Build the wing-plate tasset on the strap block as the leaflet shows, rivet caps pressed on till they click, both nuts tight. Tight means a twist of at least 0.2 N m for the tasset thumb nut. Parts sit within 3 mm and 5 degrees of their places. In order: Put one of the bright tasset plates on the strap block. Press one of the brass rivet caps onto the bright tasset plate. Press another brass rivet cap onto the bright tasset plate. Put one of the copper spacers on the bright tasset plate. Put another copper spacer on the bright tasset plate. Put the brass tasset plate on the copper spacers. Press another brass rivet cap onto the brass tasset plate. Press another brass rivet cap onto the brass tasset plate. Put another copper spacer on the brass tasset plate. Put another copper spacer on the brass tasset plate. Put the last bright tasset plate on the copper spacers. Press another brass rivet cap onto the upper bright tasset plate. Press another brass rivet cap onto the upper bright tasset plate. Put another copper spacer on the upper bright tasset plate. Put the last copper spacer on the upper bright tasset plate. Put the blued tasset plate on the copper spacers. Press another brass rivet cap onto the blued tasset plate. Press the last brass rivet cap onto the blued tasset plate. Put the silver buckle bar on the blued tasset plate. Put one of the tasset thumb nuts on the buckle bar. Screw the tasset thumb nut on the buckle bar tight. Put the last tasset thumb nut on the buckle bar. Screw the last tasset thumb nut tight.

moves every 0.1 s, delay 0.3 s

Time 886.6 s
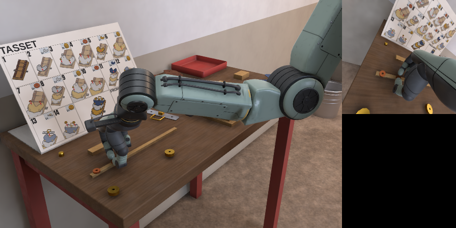C526 R465617425500600500452500588004t522538629i524569631m508553589r487549579e567568419

R501493502m500500496r500500497
R505487506m500500496r500501497
R515486518500501500500
R526487531500502500500m500501497r500501497
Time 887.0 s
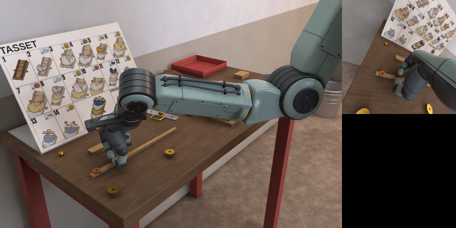C526 R465616426500600500452500588003t522539629i525569631m508552583r487549574e567568419

R533490538500502500500
R535494541500502499500
R533496543500502499500
R532496544501503500500
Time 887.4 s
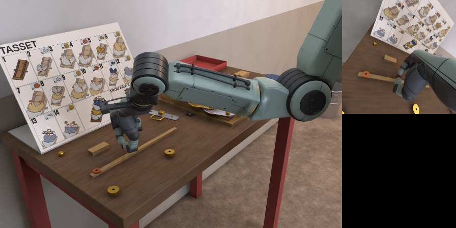C526 R473610435500600500453500588003t522539629i525569631m508553579r487550570e573571422

R531496544501503500500
R531496545501503499500
R529495546501503499500
R528495547501503500500
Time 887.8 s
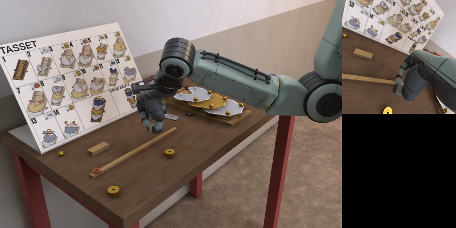C526 R488608454500600500456500590003t522539629i525569631m508553578r487550570e587575427

R526496548501503500500
R525496548501503500500
R524495549501503500500
R523495550501503500500
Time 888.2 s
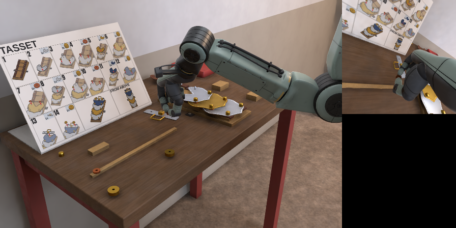C526 R501606475500600500460500592003t522539629i525569631m508553578r487550570e596576430

R520495550501502499500
R519495550501503499500
R518496551501503500500
R517496549501502500500
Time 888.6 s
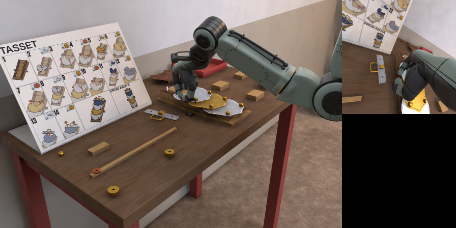C526 R511604497500600499464500593003t522539629i525569631m508553578r487550570e598576431

R514498543501502500500
R510500534
R506504521
R503506510
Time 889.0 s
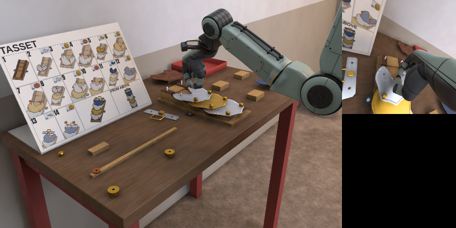C526 R519602518500600499467501594003t522539629i525569631m508553578r487550570e594575437

R501505503
hold
hold
R500502499
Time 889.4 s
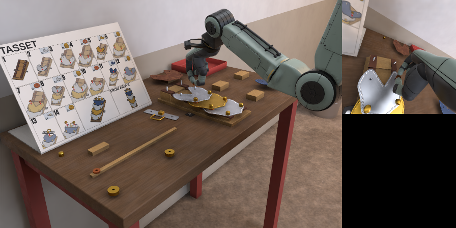C526 R522604527500600500467500595003t522539629i525569631m508553578r487550570e593575441

R500504499
R500504500
R500503500
R500503500
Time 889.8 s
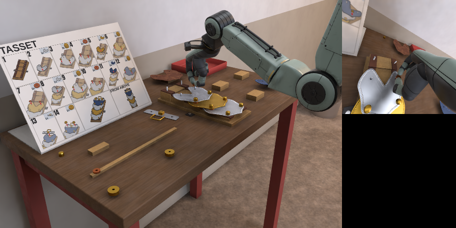C526 R522605526500600500467500595003t522539629i525569631m508553578r487550570e593575441

R500503500
hold
hold
hold
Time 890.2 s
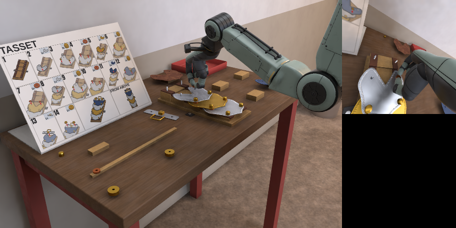C526 R522606527500600500467500595003t522539629i525569631m508553578r487550570e593575441

R500502500
R500504500
R500504500
R500503500
R500502500
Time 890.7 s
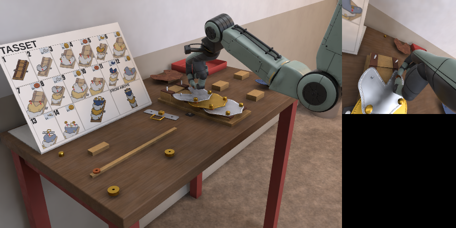C526 R522607526500600500467500595003t522539629i525569631m508553578r487550570e594575440

R500501500
hold
Rt502504498m500500499r500501499
hold
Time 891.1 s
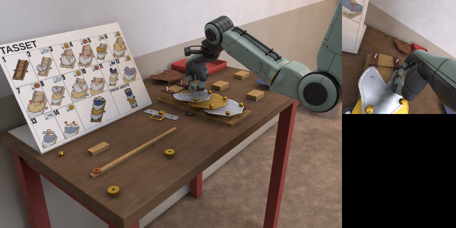C526 R522609527500600500467500595003t522539629i525569631m508553578r487550570e594575440

hold
Rt500502499i500498499
Rt499500500i500501500m500500501r500499501
hold
Rt499499500i500501500
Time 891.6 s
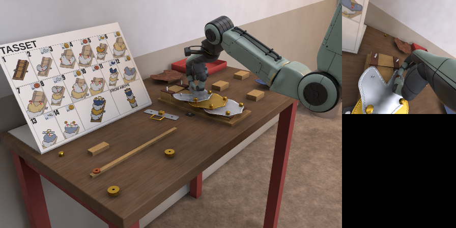C526 R522609527500600500467500595004t523539629i525569631m508553578r487551569e594575440

Rt500497500i500504500m500500503r500499502
Rt500494500i499508499m500499506r500499506
Rt500492501i498510499m500500507r500499507
Rt500496500m500500507r500499506
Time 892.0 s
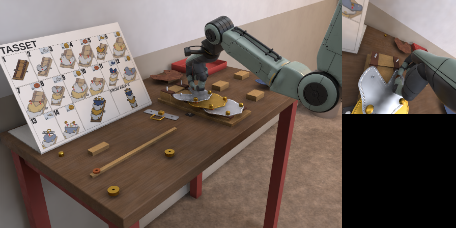C526 R522609526500600500467500595005t522538629i525570631m508553579r487550570e594575440

Ri499503500r500500504
Rt500502499m500500503
Rr500500502
R500499500t500501500
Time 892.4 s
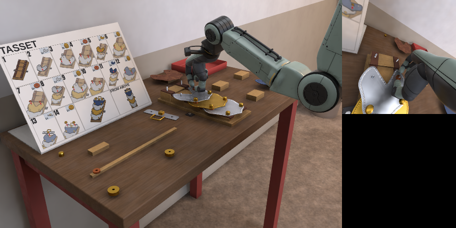C526 R522609527500600500467500595016t522531629i523579630m508553586r487548577e594575440

hold
R500499500
R499496499
R498490497
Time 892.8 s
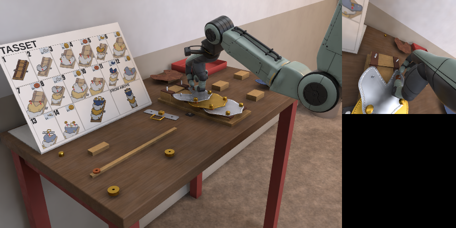C526 R522608527500600500467500595015t522533629i523580630m508553589r487548580e594575440

R490488488
R479491475500499500500
R470495464
R467499460500498499500
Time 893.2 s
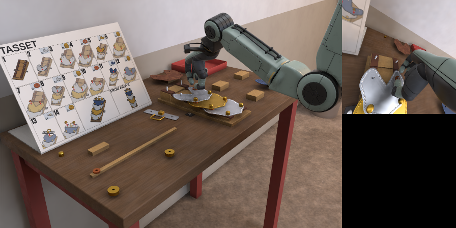C526 R521606525500600500468499595015t522533629i523580630m508553589r487548580e593575440

R466502458
R466503457499498500500
R467502457499497501500
R469502457499497500500
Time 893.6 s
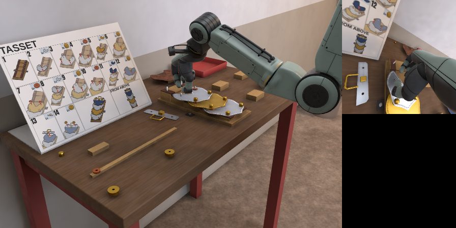C526 R506604507501600501465499594015t522533629i523580630m508553589r487548580e590575437

R470502456499497500500
R470501455
R472502455499498501500
R473502455499497501500
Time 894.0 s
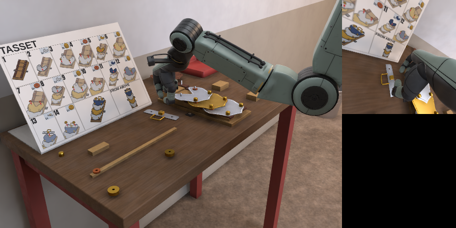C526 R493605490501600501462499593015t522533629i523580630m508553589r487548580e586574435

R474502453499497500500
R474502452499497500500
R475502452499497500500
R477501452
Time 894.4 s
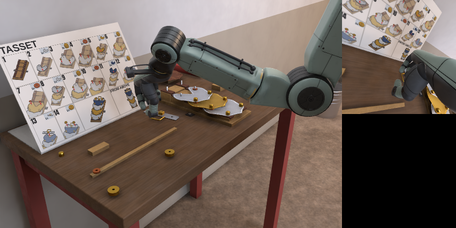C526 R481606470500600501459499591015t522533629i523580630m508553589r487548580e580573432

R478501452499498500500
R479502451500497500500
R480502451
R481502451499498500500
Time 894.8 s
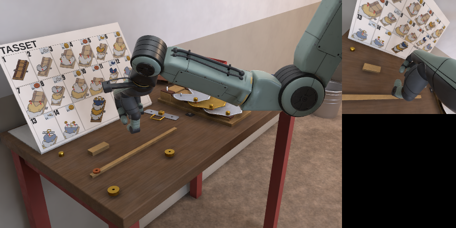C526 R470607449500600501456500590015t522533629i523580630m508553589r487548580e572571427

R483501456
R487501463499498501500
R490500472
R494500482499499500500
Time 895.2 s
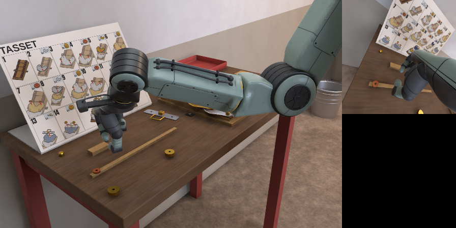C526 R461608427501600501453500588015t522533629i523580630m508553589r487548580e563567419

R497500491
hold
hold
hold
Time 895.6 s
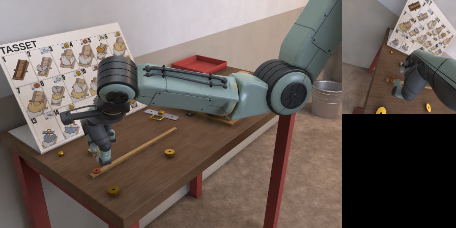C526 R457608416500600500452500588015t522533629i523580630m508553589r487548580e558563414

hold
R498505499
R496511498
R496516498
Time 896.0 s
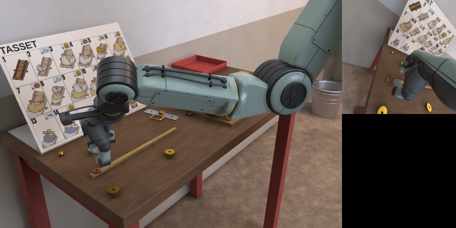C526 R457608416500600500452500588015t522533629i523580630m508553589r487548580e558563414

R498518499t500501500i500498500
R500515500t500504500i501495500
R500509500
R500504500t500504500i501495500
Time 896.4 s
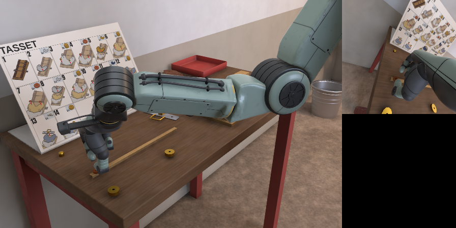C526 R456614415500600500452500588014t522533629i523580630m508553589r487548580e557563413

Ri500495500
Ri500495500
Rt500502500i500495500
Rt500503500i501495500
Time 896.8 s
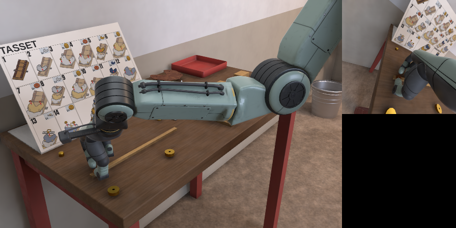C526 R456617415500600500452500588006t522538629i524573630m508553589r487548580e557563413

Rt500503500i501495500
Rt500501499i500499499r500500499
Rt500503497i500497497m500500496r500500497
Rr500500496
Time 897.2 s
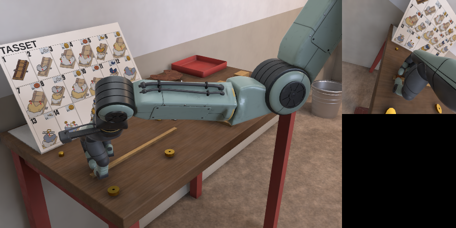C526 R456617415500600500452500588003t522539629i524569631m508553589r487548580e557563413

Rt501505498i501495498m500500496r500500496
R500499500m500500496r500500496
R501493501
R503487505m500500496r500500497
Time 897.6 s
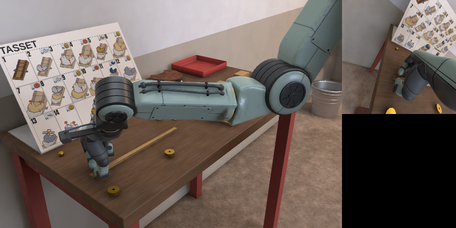C526 R456617415500600500452500588004t522538628i524569630m508553585r487548576e557563413

R510486519m500500496r500501497
R517487533500501500500
R523490541500502500500
R525493545500503500500m500501499r500502498
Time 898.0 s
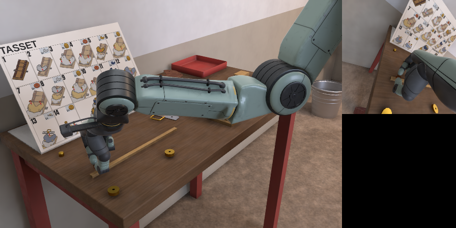C526 R457613417500600500452500588003t522538629i525569631m508553581r487548572e558563414

R525496546
R525496545501502500500
R525496545501503500500
R525495546501503499500
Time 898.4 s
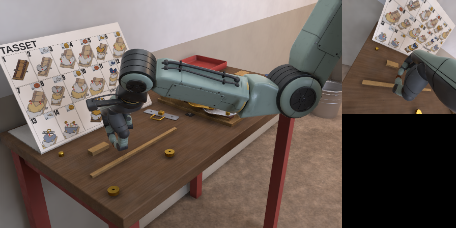C526 R468609438500600499455500589004t522538629i525569631m508554578r487551569e570570423

R525495546501503499500
R525496545500503500500
R525496545500503500500
R524495546501503500500
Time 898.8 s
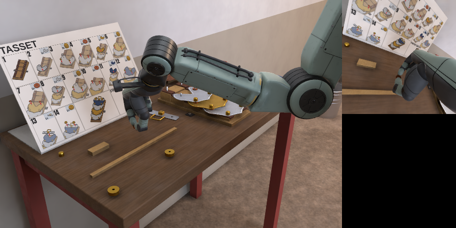C526 R478607456500600500458500591004t522538629i525569631m508554578r487551569e577572427

R524495546501503499500
R525495546501503499500
R525496545501503500500
R525495545501503500500
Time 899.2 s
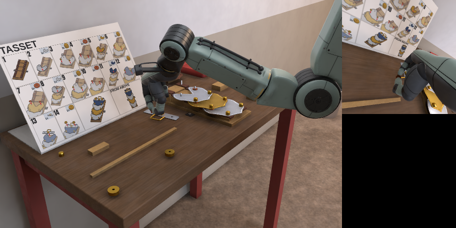C526 R489605476499600499462500592004t523539629i525569631m508554578r487551569e584574432

R524495544
R523496542501502500500
R520499536501502500500
R516501529
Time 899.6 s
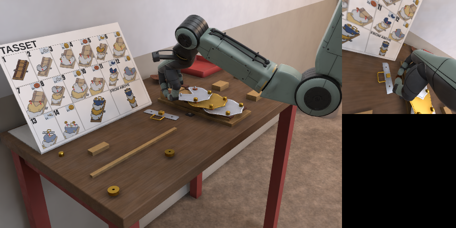C526 R502603498500600499465501594004t523539629i525569631m508554578r487551569e589575436

R510504518501501500500
R504506508
R501505502
hold
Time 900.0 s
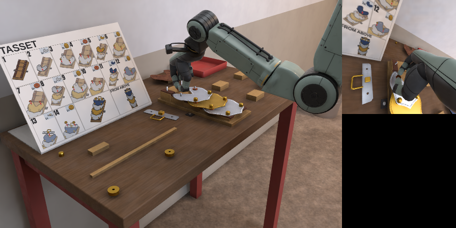C526 R508603511500600499467500594004t523539629i525569631m508554578r487551569e590575438

hold
hold
R500502499
R500503499
R500504500
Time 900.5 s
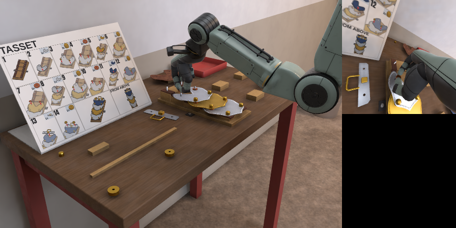C526 R509604512500600500467500595004t523539629i525569631m508554578r487551569e590575438

R500504500
R500503500
R500502500
hold
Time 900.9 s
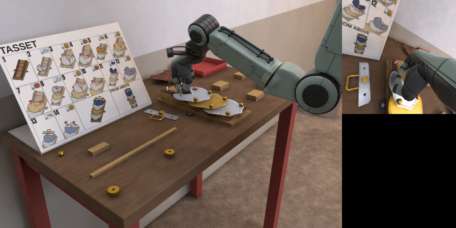C526 R509605512500600500467500595004t523539629i525569631m508554578r487551569e591575438

R500501500
hold
hold
R500502500
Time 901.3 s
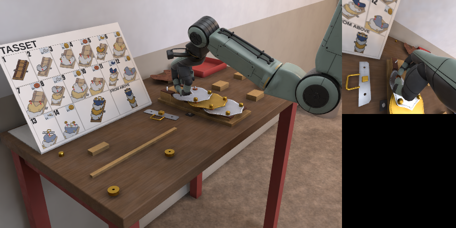C526 R509607512500600500467500595004t523539629i525569631m508554578r487551569e591575438

R500504500
R500504500
R500503500
hold
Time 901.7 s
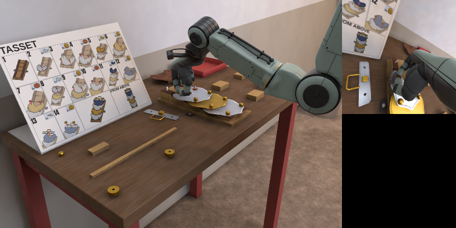C526 R509607512500600500467500595004t523539629i525569631m508554578r487551569e591575438

R500501500
hold
hold
hold
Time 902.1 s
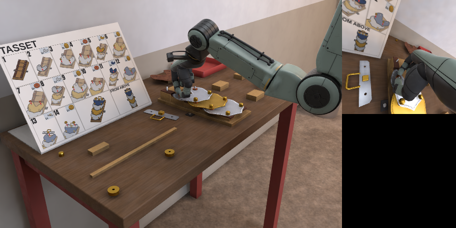C526 R509609512500600500467500595004t523539629i525569631m508554578r487551569e591575438

Rt500502499i500498499
Rt501500500i500499500
Rt500499500i500501500
hold
Rt500498500i500502500
Rt500496500i499507500m500499505r500498505
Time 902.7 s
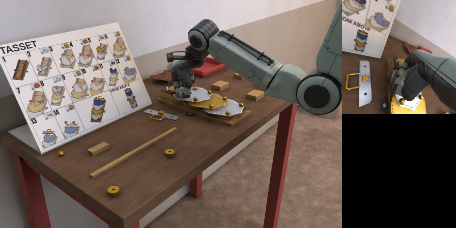C526 R509609512500600500467500595004t523538629i524569631m508554578r487551569e591575437

Rt500493500i499510500m500500507r500499506
Rt500495500m500500507r500499507
Rt499498500m500499506r500499506
Rt500501500m500499504
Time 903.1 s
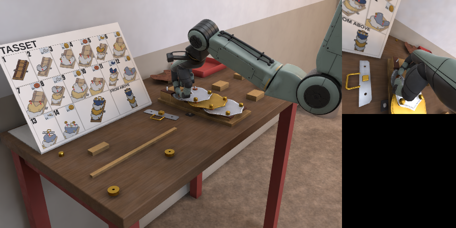C526 R509609512500600500467500595008t523536629i524572631m508553579r487550570e591575438

R500497500t500501500m500500503
R500493500r500500501
R500486500
R500478500
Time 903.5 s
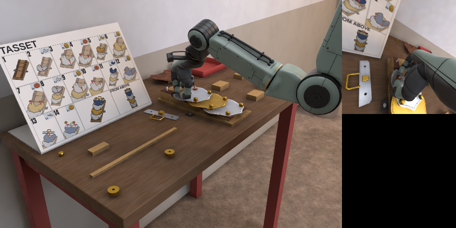C526 R509609512500600500467500595015t522532629i523580631m508552588r487549579e591575438

R500477500500500499500
R500482500
R500490500
R500496500
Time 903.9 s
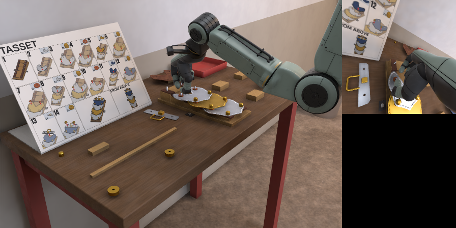C526 R509603512499600500468500595015t522532629i523580631m508553589r487549579e590575438

hold
hold
hold
Rt500500501i499502502m499500501
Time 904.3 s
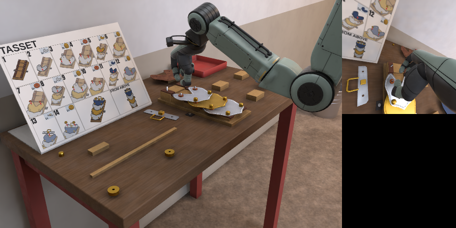C526 R509597512500600500468500595015t522532629i523580631m508553589r487549579e588574440

Rt500493510i499511512m499501514
Rt501479518i501527519m498511537
Rt501463517i503537514m499545554
Rt498466509i507530505m501562544
Rt497478501i507515500m502551520
Rt497491499i505505499m502529502
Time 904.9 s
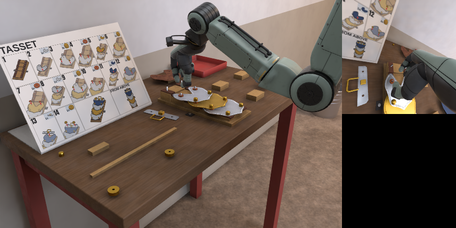C526 R509597512500600500467500595031t523524640i522594645m507554607r487549579e588574440

Rt498496499m501515499
hold
Rm500504500
R502500501t500502501i500500499m500496500
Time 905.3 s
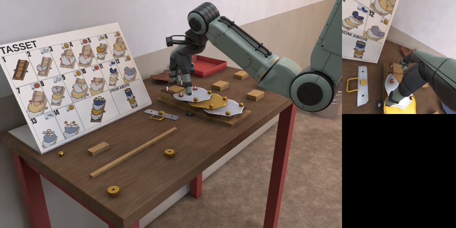C526 R509597512500600500467500595112t520489648i530623650m508617650r487549579e588574440

R508500503500499500500t500505501i500496500m500492500
R517501508500498500500t500508501i500494499m500489500
R529501514500496500500t500511501i501495498m500489500
R539501519500495500500t500509500m500489500
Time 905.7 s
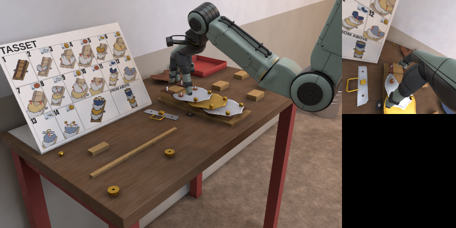C526 R509597512500600500467500595115t519488648i530620651m508624650r487549579e588574440

R546501522500494500500t500507499i500495499m500495500
R548501523500493500500t500505499i500495500m500495500
R548501522500492500500t500503500i500494500m500496500
R547501522500492500500t500504500i500496500
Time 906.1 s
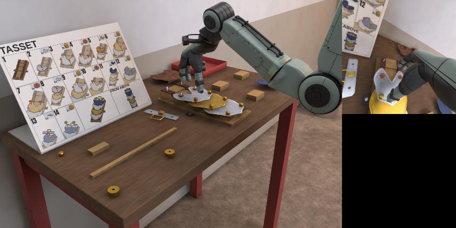C526 R521598517500600500462500593092t520500650i531612650m508610650r487549579e595575438

R547502523500492500500
R548502523500492499500t500503500
R548502523500492499500i500498500m500498500
R547501523500492499500t500499500i500499500m499500500
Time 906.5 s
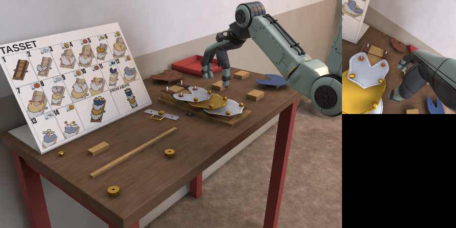C526 R545598529499600500450500586080t520505649i531605650m508604650r487549579e602576436

R547501523501492499500t500499500m499500500
R548501523501492499500t500501500i500501500m500501500
R548501523500492500500
R548501522499493500500
